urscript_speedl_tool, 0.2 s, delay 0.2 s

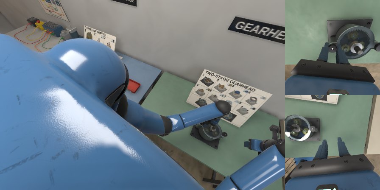R 571 638 101, 28 93 22, 92 -20 -33, 34. L 404 739 261, 0 100 0, 73 0 -69, 27. Base. Head 52 57. Camera 852, 0 84 55, 100 0 0

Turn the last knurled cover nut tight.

speedl(in_tool([0.000, 0.000, 0.000, 0.00, 0.00, 0.00]), a=5) # right
rq_move(163) # right
speedl(in_tool([0.000, 0.000, 0.000, 0.00, 0.00, 0.19]), a=5) # left
rq_move(142) # left
set_base([0.000, 0.000, 0.00])
set_head([0.00, 0.00])
